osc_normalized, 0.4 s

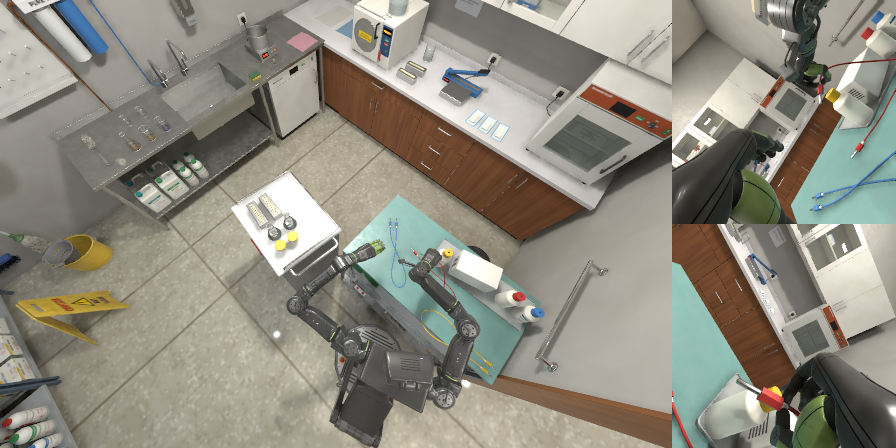R 598 8 229, 30 -42 -86, 94 -4 34, 0, tips 18 35 106, 19 53 107, 6 45 63, -10 42 56, -22 42 51. L 498 300 229, 59 -19 -78, -52 65 -55, 96, tips 15 12 123, 21 -106 124, 4 -106 125, -13 -107 122, -28 -104 102. Base. Camera 41 308 1513, 37 17 -91, 43 -90 1

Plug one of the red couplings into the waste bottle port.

[0.256, -0.262, 0.435, -0.363, -0.055, 0.195, 1.00, 0.000, 0.031, -0.015, 0.002, -0.024, -0.011, 0.000, 0.000, 0.000, 0.000, 0.000, 0.000, 0.000, 0.000, 0.000, 0.002, 0.000, -0.001, 0.000, 0.000, 0.000, -1.00, 0.000, 0.000, 0.000, 0.000, 0.000, 0.000, 0.000, 0.000, 0.000, 0.000, 0.000, 0.000, 0.000, 0.000, 0.000, 0.000, 0.000, 0.000]
